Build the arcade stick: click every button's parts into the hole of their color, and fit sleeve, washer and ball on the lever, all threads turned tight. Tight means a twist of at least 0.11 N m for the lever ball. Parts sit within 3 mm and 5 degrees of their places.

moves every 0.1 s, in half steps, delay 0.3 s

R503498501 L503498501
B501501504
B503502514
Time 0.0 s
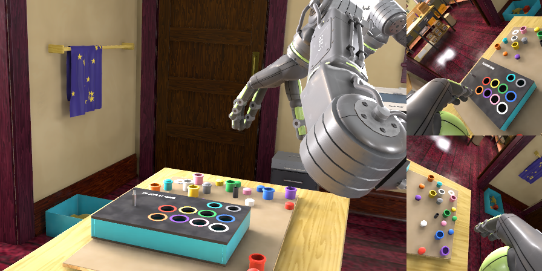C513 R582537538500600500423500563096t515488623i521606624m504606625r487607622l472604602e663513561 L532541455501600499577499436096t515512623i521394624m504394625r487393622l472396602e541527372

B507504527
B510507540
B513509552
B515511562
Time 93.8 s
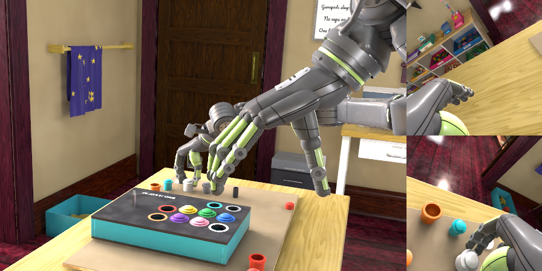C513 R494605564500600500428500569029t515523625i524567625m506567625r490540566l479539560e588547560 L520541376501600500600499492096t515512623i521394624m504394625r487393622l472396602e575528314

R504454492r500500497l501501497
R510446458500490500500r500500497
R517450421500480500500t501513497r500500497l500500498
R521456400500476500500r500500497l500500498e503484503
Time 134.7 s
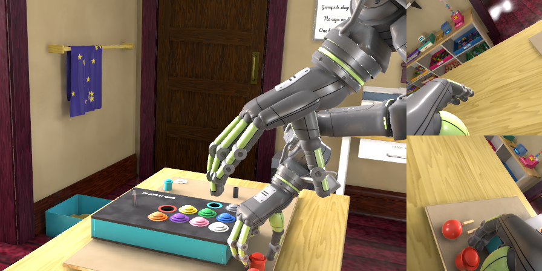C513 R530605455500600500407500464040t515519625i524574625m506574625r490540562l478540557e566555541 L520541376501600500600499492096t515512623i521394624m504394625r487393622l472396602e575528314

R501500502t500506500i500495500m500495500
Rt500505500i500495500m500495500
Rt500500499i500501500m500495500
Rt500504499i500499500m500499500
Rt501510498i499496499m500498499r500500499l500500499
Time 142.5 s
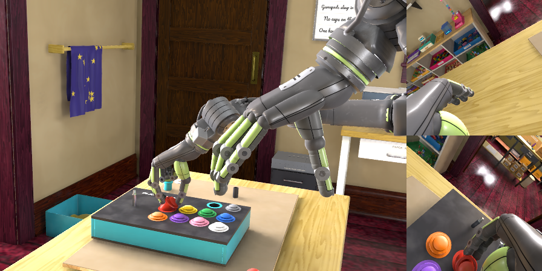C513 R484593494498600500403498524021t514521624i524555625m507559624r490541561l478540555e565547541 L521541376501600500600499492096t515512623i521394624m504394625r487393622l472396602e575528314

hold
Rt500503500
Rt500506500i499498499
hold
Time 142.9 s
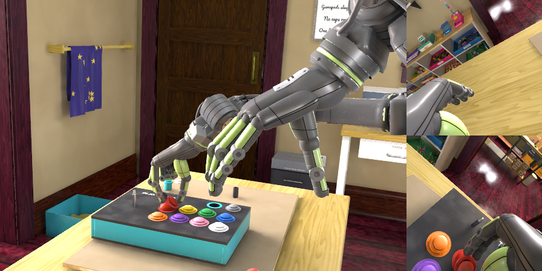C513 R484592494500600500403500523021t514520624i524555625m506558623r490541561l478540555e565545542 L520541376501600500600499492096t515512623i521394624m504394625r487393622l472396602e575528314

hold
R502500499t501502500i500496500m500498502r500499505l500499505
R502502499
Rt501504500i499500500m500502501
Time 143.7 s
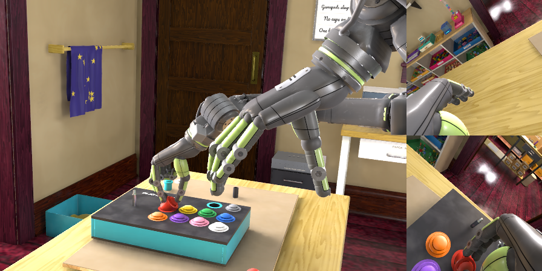C513 R484591494500600500403500524017t514524625i524554626m507557625r490540565l478539560e565545542 L520541376501600500600499492096t515512623i521394624m504394625r487393622l472396602e575528314

R503544503i499497499r500501498l500500498
R503554503t502510498m500499500r500501498l500501498
R504562505
R505562503m500497500
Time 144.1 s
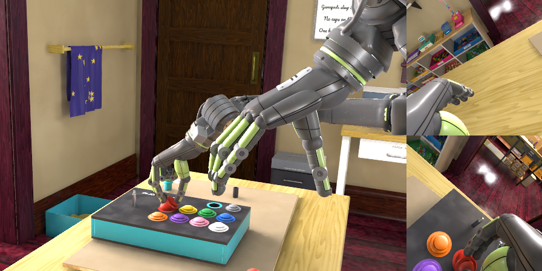C513 R484592494499600500403499524017t514524624i524554625m506558623r490540563l479539557e565546541 L521541376501600500600499492096t515512623i521394624m504394625r487393622l472396602e575528314

hold
Rt502512499
hold
R507562505
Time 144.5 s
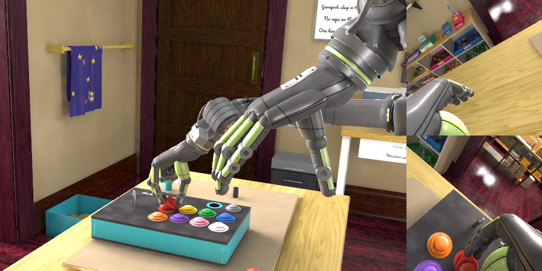C513 R483593494497600500403497524020t514522624i523555625m506560623r490541561l479540555e565547541 L522541375500600500600500492096t515512623i521394624m504394625r487393622l472396602e575528314

hold
hold
hold
hold
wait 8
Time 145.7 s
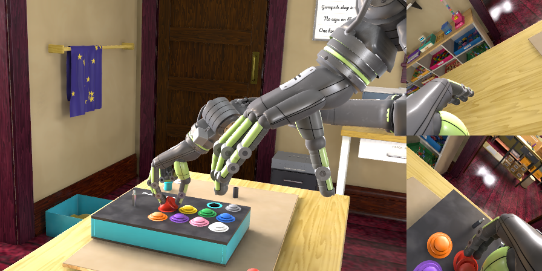C513 R483593494497600499403497524020t514522624i523554625m506559623r490541561l479540555e565547541 L522541376501600500600499492096t515512623i521394624m504394625r487393622l472396602e575528314

hold
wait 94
R504528502t501508499i500498499m500498500
R503498500t500502500i500499500m500499500
R500492500t500497500i500501500m500500499
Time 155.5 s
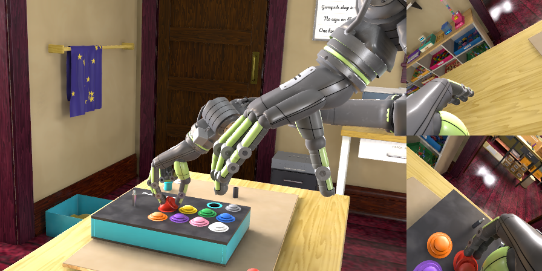C513 R483593494497600499403497524020t514522624i523555625m506559623r490541561l479540555e565547541 L522541376501600500600499492096t515512623i521394624m504394625r487393622l472396602e575528314

R502492499t500495500i500504500m500503499
R503492500t500493500i500510500m500510501r500500501
R506488501t501491500i500517501m500513502r500500502l500500502
R504474502t501497500i500515500
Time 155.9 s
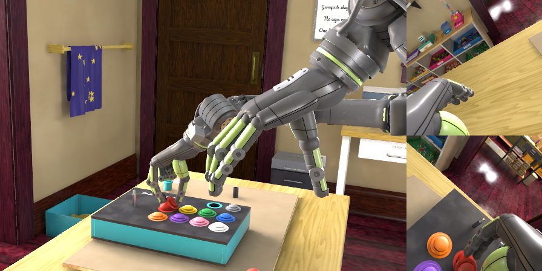C513 R483592494501600500403501524022t514521624i524555625m506559623r490541561l479540555e564546541 L520542376501600500600499492096t515512623i521394624m504394625r487393622l472396602e575528314

R503464500501498502500t501503500i500509500m500506501r500500502e497478500
R504470499507488505500r500500502l500500502
R509484498512476508500t500504500
R512494498515470511500t500502500r500500502l500499501
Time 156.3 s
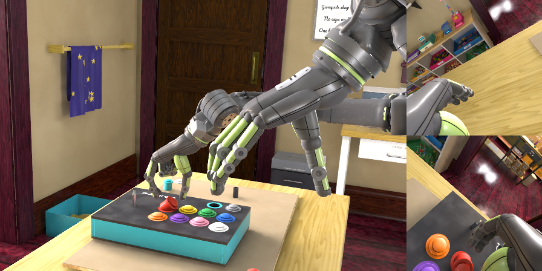C513 R483588494500600500403500523044t514514624i524573625m506573625r490541563l479540557e565545541 L521541376501600500600499492096t515512623i521394624m504394625r487393622l472396602e575528314

R512494498516470513500l500499501
R512496498516470513500r500499501
R510496497515470511500
R510498497515470511500
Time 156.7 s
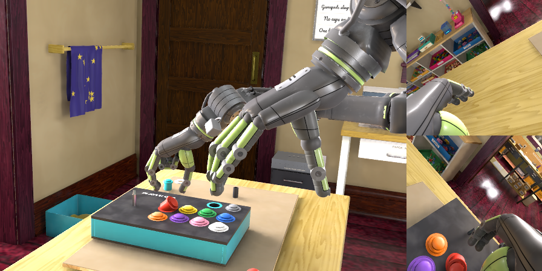C513 R485585494493599508400492506040t515519624i524574625m506574625r490541565l478540559e566542543 L520541376501600500600499492096t515512623i521394624m504394625r487393622l472396602e575528314

R512498498517470512500
R512500498517470512500
R512498498515470511500
R512500498515470511500e521496519
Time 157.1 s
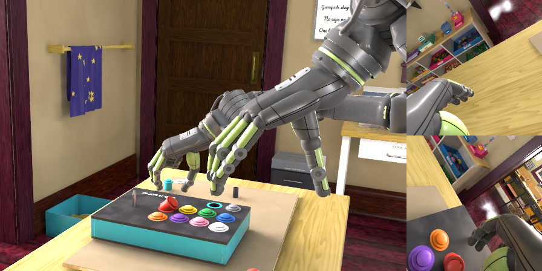C513 R486584493481597517403484482040t515519624i524574625m506574625r490540566l478539559e570543547 L520541376501600500600499492096t515512623i521394624m504394625r487393622l472396602e575528314

R510502500515470511500e518494516
R510502500515470511500
R511504501515470511500
R512506498516470513500
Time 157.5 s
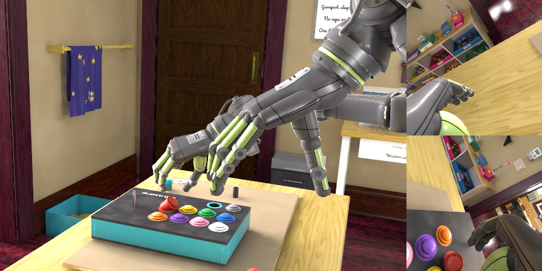C513 R488584493468592523411480459040t515519624i524574625m506574625r490540566l478539559e574543551 L520541376501600500600499492096t515512623i521394624m504394625r487393622l472396602e575528314

R512508498515470511500
R512508498515470511500
R511506501515470511500
R510508500516470513500
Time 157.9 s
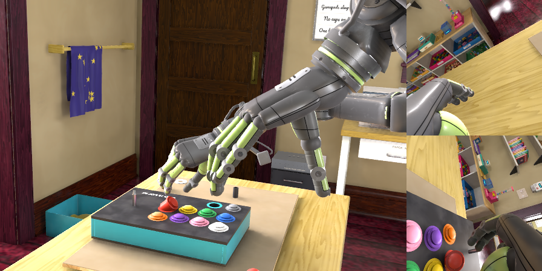C513 R489586492455586525425479438040t515519624i524574625m506574625r490540566l478539559e578543554 L520541376501600500600499492096t515512623i521394624m504394625r487393622l472396602e575528314

R510510500517470512500
R510510500516470510500
R510508502513472510500
R507504502508484506500
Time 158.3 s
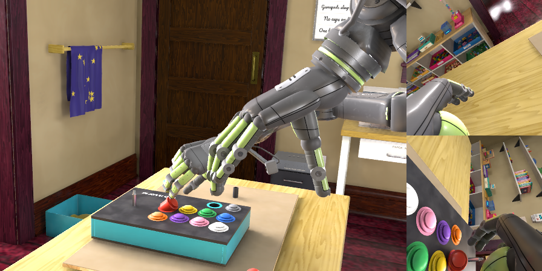C513 R490587492443579523442481420040t515519624i524574625m506574625r490540566l478539559e582543557 L520541376501600500600499492096t515512623i521394624m504394625r487393622l472396602e575528314

R503500500503494503500
hold
hold
R493514504501500504500t500501500m500499500
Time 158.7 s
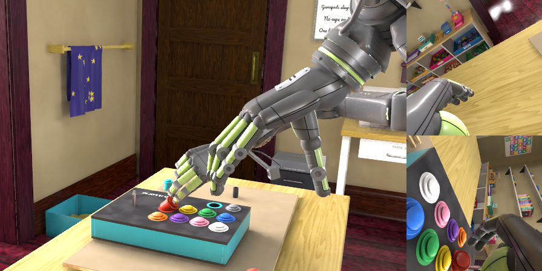C513 R492589492435573520457485411040t515519624i524574625m506574625r490540566l478539559e585542558 L520541376501600500600499492096t515512623i521394624m504394625r487393622l472396602e575528314

R484528506503500510500
R482526507502500509500
R487514506
R494504502
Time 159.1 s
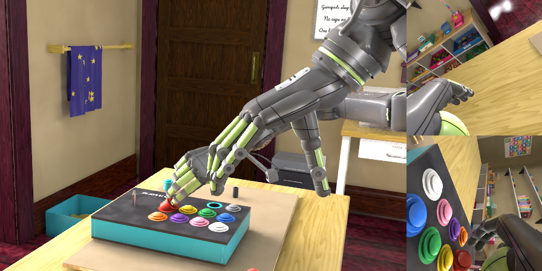C513 R490591493433572520458485411040t515519624i524574625m506574625r490540566l478539559e585543558 L521541376501600500600499492096t515512623i521394624m504394625r487393622l472396602e575528314

hold
hold
R501498502t500505500i500496500m500495500
R498500501
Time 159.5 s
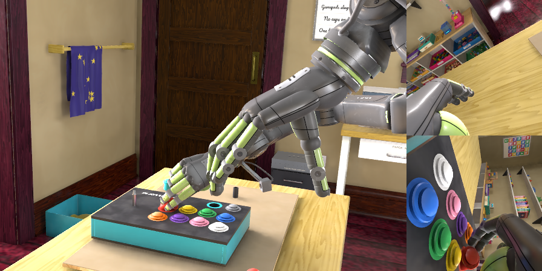C513 R487594494431570520458484411039t515520624i524574625m506573625r490540566l478539559e584546557 L520541376501600500600499492096t515512623i521394624m504394625r487393622l472396602e575528314

Rt500504500i500496500m500495500
Rt500504500i500496500m500495500
Rt500504500i500496500m500500499
R504498502t500499500i499500500m500499500
R506494501t500505499i499498500m500496499
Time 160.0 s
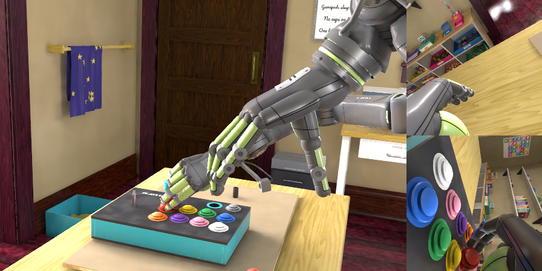C513 R487594493431570520458484411031t515524624i524571625m506569625r490540566l478539559e583546557 L520541376501600500600499492096t515512623i521394624m504394625r487393622l472396602e575528314

R506488501t501511497i499495498m500493498r500500497l501500497
R507480499t501514496i500493498m500493497e498482501
R507476499499502498500r500500497
R503478497494510492500t501513497i499493499m499494498r500500497l501500498
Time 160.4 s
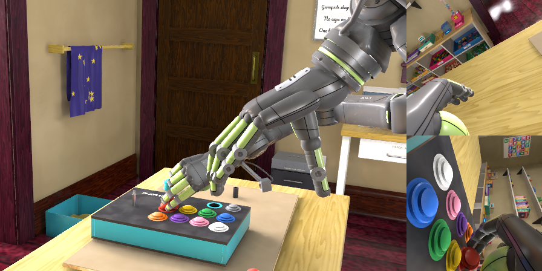C513 R487594493431570520458484411029t515525624i523570625m506568625r490540566l478539559e584546557 L520541376501600500600499492096t515512623i521394624m504394625r487393622l472396602e575528314

R497484497486520483500l500500498
R493488495483524480500r499500497l500500498
R493490498482524478500m500495499r499500497l500500498
R494490499482524478500
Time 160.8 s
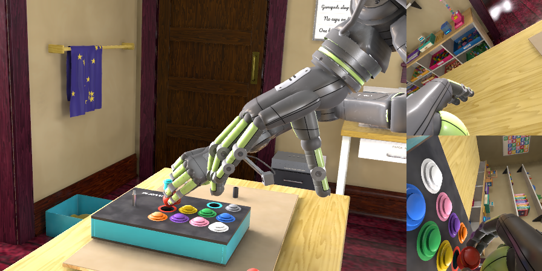C513 R488590494434572521455484412026t515527624i524569625m506566624r491540562l479539556e583543558 L521541376501600500600499492096t515512623i521394624m504394625r487393622l472396602e575528314

R494488499482526478500r500501498l500501498
R494490499482526478500
R494492502483524480500
R493492504483524480500r500501499l500501499
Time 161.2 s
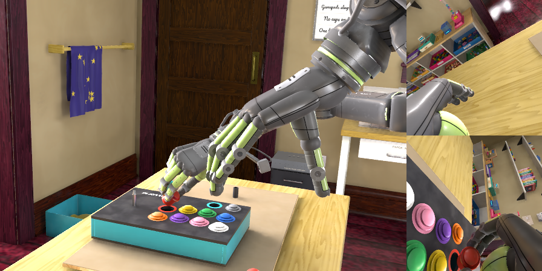C513 R487589493450584521437482424026t515527624i523569625m506566625r490540559l479539553e579541555 L520541376501600500600499492096t515512623i521394624m504394625r487393622l472396602e575528314

R493494504482524478500
R494496502482524478500
R494498502483524480500t500513497r500501499l500501499
R494498505485526479500
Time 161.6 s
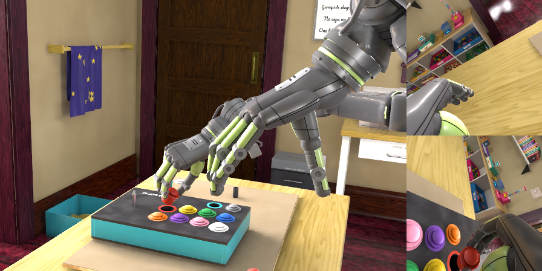C513 R486588493467593518422484440026t515527624i523569625m506566625r490541557l478541552e576540552 L520541376501600500600499492096t515512623i521394624m504394625r487393622l472396602e575528314

R494498505484526477500
R494500505482524478500
R494500505485522481500
R498500504490514488500
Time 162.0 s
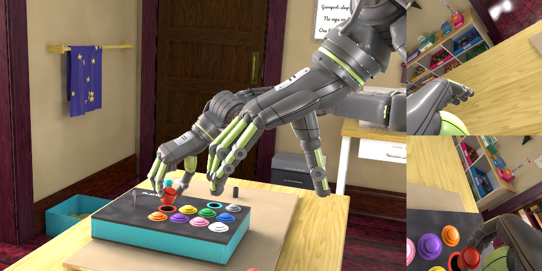C513 R485588494486598510410491457026t514527624i523569625m506566625r490542556l478542551e572539549 L520541376501600500600499492096t515512623i521394624m504394625r487393622l472396602e575528314

hold
hold
hold
R501498504493500498500
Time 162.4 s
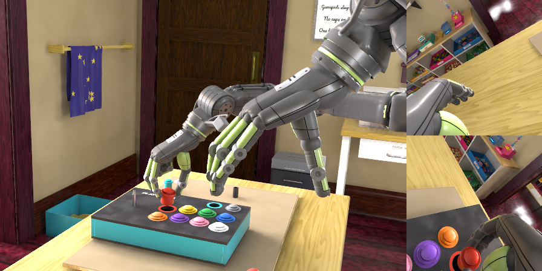C513 R484589494500600500404500472026t514527624i523569625m506566625r490542556l478542551e569539547 L520541376501600500600499492096t515512623i521394624m504394625r487393622l472396602e575528314

R501498507482500494500
R499498508478500492500e508506506
R499498506479500494500
R501506504488500495500
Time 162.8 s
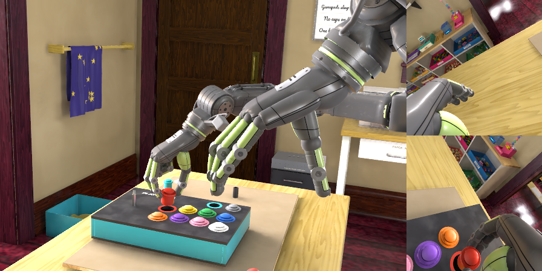C513 R484589494501600498404501472026t514527624i523569625m506566625r490542556l478542551e570539547 L521541376501600500600499492096t515512623i521394624m504394625r487393622l472396602e575528314

R503516500496500498500
R503520500
R503522500
R501518502
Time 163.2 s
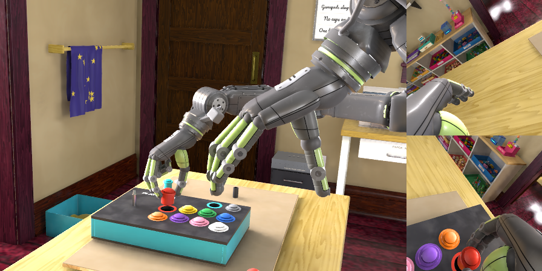C513 R484590495506599485404502472026t514527624i523569625m506566625r490542556l478542551e571541548 L520541376501600500600499492096t515512623i521394624m504394625r487393622l472396602e575528314

R500512500
Rt502513497i500492498r499501500
R503500500
hold
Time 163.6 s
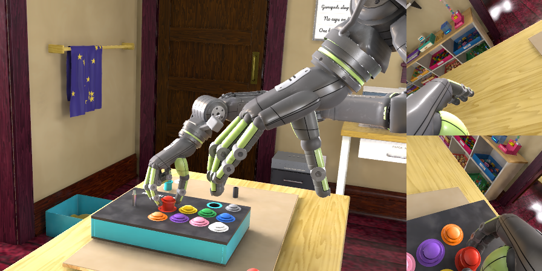C513 R484594495506599485404502472025t514527624i523569625m506566625r490542556l478542551e571543548 L520541376501600500600499492096t515512623i521394624m504394625r487393622l472396602e575528314

R503498500
Rt502510498i499495499m500497499
R502496499t501503500i500498500m500499500
R499496498t500499500i500501500m500501500
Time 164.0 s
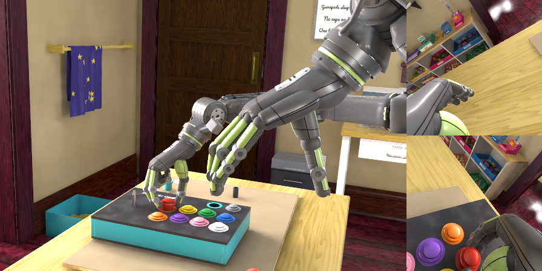C513 R484595495506599485404502472025t514527624i524568625m506566625r489543556l478542551e571544548 L520541376501600500600499492096t515512623i521394624m504394625r487393622l472396602e575528314

R499494498t500497500i500503500m500503500
R502492499t500497500i500504500m500504500
R502486499
R503480500i499500500m500503500r500499502l500499501
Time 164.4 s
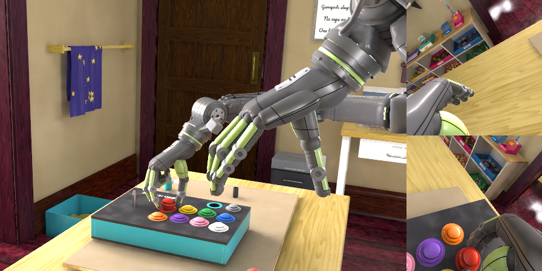C513 R484595495506599485404502472028t515525625i524569625m506566625r489543556l478542551e570544548 L520541376501600500600499492096t515512623i521394624m504394625r487393622l472396602e575528314

Rt500499500i500499500r500500504l501497503
Rr500499503l501499504
Rm500501500r500498506l500500505
Rl501499505
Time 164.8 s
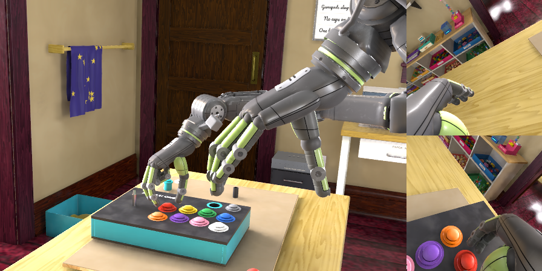C513 R484593495506599485404502472034t515522624i524573625m506571625r490543556l478542551e570543547 L520541376501600500600499492096t515512623i521394624m504394625r487393622l472396602e575528314

Rt501506500i499495500m500495500r500499505l501499505
R502498499508500504500m500495500
R503498497516500507500i500495500m500495500
R505498496520500509500t500504500i500495500m500495500
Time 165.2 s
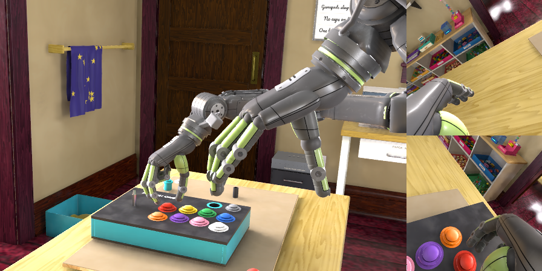C513 R484592495506599485404502472035t514522624i524572625m506572625r490540563l478540557e570543548 L520541376501600500600499492096t515512623i521394624m504394625r487393622l472396602e575528314

R505500496519500508500t500504500i500495500m500495500
R503498497514500504500t500504500i500495500m500495500
R503498500t500504500i500495500m500495500
Rt500504500i500495500m500495500
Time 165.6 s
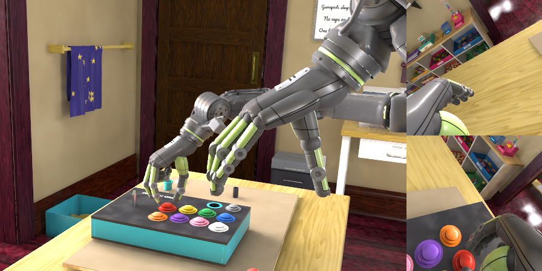C513 R484592495502600494404500472022t515528624i524565625m506566625r490540566l479539560e570541547 L520541376501600500600499492096t515512623i521394624m504394625r487393622l472396602e575528314

Rt500505500i500494500m500495500
Rt500505500i500494500m500495500
Rt499505500i500494500m500495500
Rt499505500i500495500m500495500
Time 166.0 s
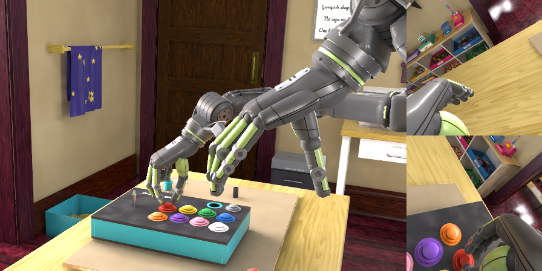C513 R484592495500600500404500472011t515533624i524559626m506559625r490540566l479539560e569541547 L520541376501600500600499492096t515512623i521394624m504394625r487393622l472396602e575528314

R501500502t500505500m500496500
R501506502t500504499i499497499m500498499
R503512500t501508497i499496498m500496498r500500499l500500498
R503522500t501507498r500500497e499504498
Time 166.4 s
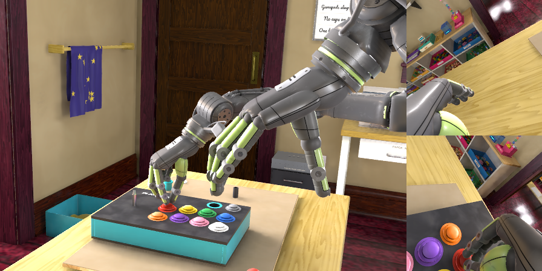C513 R484592495500600500404500472000t515539625i524552626m506553625r490540566l479539560e569541547 L520541376501600500600499492096t515512623i521394624m504394625r487393622l472396602e575528314

R503534503t501507498i499495498l501500497e497510497
R504542505t501508497r500500497e497512497
R504548505i499496499r500501498l500501498
R504550505r500501498l500501498
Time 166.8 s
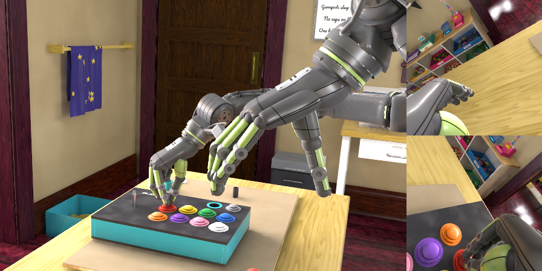C513 R483593494499600500404499472000t515541625i524550625m506550625r490540564l478539558e569541547 L521541376501600500600499492096t515512623i521394624m504394625r487393622l472396602e575528314

hold
hold
R504512505
R505478512501502494500t501502499i500504501m500505501r500500501l500499501
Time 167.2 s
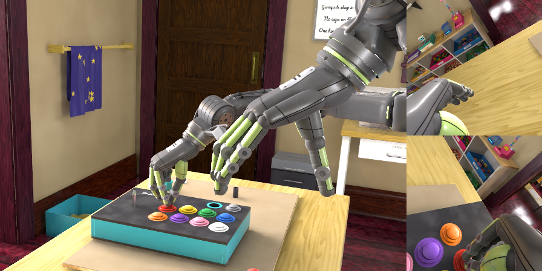C513 R483594494498600499404498472000t514540624i524548625m506549624r490541561l478540555e569541547 L522541376501600500600499492096t515512623i521394624m504394625r487393622l472396602e575528314

R502464543500514497500t500488500i501515501m500516501r500500502l500500502
R498460579501526502500t500479501i500522501m500522501l500500502
R501472598501530502500t500480501i500520500m500518500r500500502l500500502
R499482602498532501500i499512499m500510500r500500502e526490525
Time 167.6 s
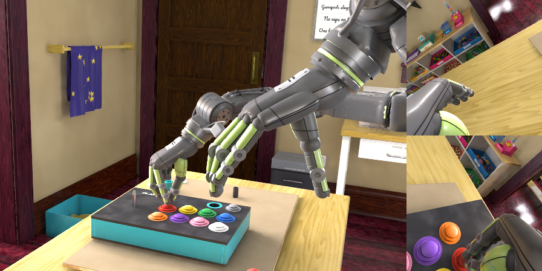C513 R483592496501600500403501474000t515541624i524551626m506553625r490541561l478540556e569540547 L520542376501600500600499492096t515512623i521394624m504394625r487393622l472396602e575528314

R496492602498532501500r500500502l500500502e524492519
R493498602500532500500r500500502l501500501e520496515
R495504600502532499500e515500511
R495508600500532500500l501499501e512502508
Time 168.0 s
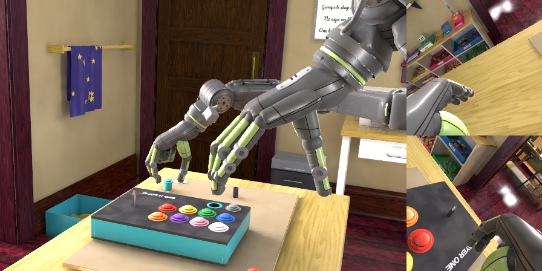C513 R483587517500600500400500496038t515520625i524573626m506574625r490541564l478540558e575538552 L521541376501600500600499492096t515512623i521394624m504394625r487393622l472396602e575528314

R496516599500532500500
R497524596501532502500
R495532592501532502500
R496540589500532500500
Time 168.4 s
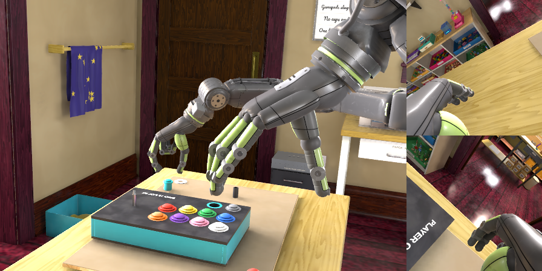C513 R481588539500600499402500520040t515519625i523574625m506574626r490541566l479539559e579537555 L520541376501600500600499492096t515512623i521394624m504394625r487393622l472396602e575528314

R498542569500526500500
R498538548501520502500
R499522524503512500500
R501506507
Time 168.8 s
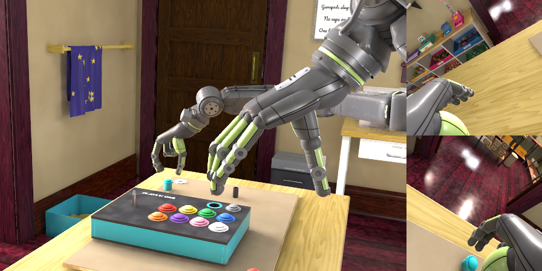C513 R480596559500600499409501542040t515519625i523574625m506574626r490541566l479539560e579540555 L520541376501600500600499492096t515512623i521394624m504394625r487393622l472396602e575528314

R502496499
hold
hold
hold
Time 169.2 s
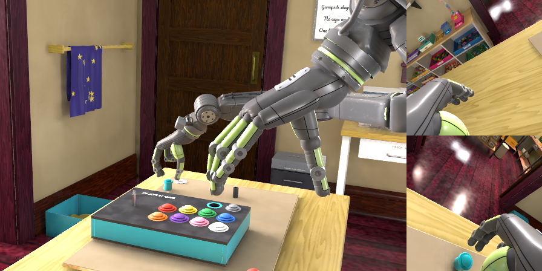C513 R480601563500600500413500549040t515519625i523574625m506574626r490541566l479539560e578543554 L520541376501600500600499492096t515512623i521394624m504394625r487393622l472396602e575528314

hold
R500496497
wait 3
R503512500t500506500i500495500m500494500
R504524502
R504524502t500506500i500495500m500494500
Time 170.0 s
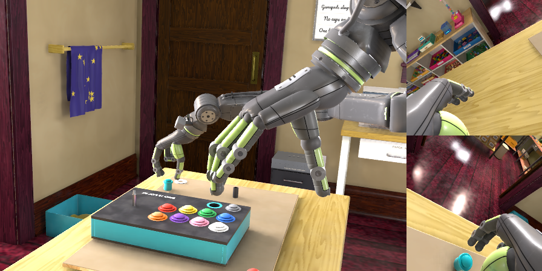C513 R479601563500600500413500548040t515519625i523574625m506574626r490541566l479539560e578543554 L520541376501600500600499492096t515512623i521394624m504394625r487393622l472396602e575528314

R503516500t500505500i500495500m500494500
R502506499t500505500i500495500m500494500
Rt500505500i500495500m500494500
Rt500502499i500499500m500499499
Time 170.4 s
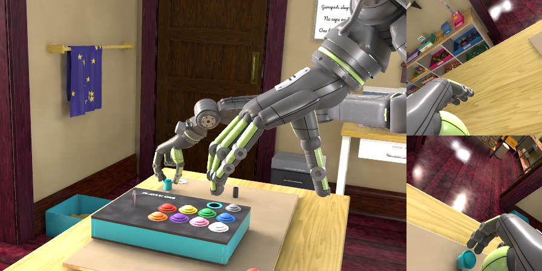C513 R480605563500600500412500548029t515525625i523569625m506568626r490541566l479539560e578544554 L520541376501600500600499492096t515512623i521394624m504394625r487393622l472396602e575528314

R502494499t501508498i500498499m500497498r500500499l500500499
R502474499t501513496i499495498m500495497r500500497l500500497e504484502
R505452493t501515496i499493498m500493498l501500497e504474505
R520442465500494500500m500493498r500500497
